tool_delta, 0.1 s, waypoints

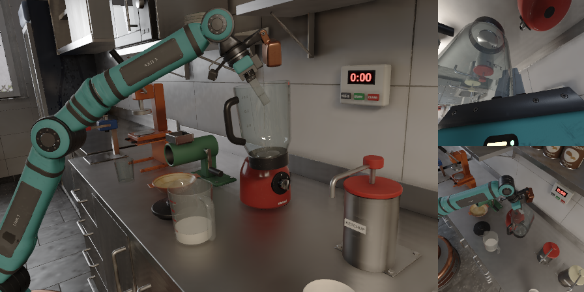R 116 101 865, 50 86 -8, 8 5 100, 8. Camera 451, -2 25 97, 100 6 0

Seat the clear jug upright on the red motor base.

R497596496502500499492
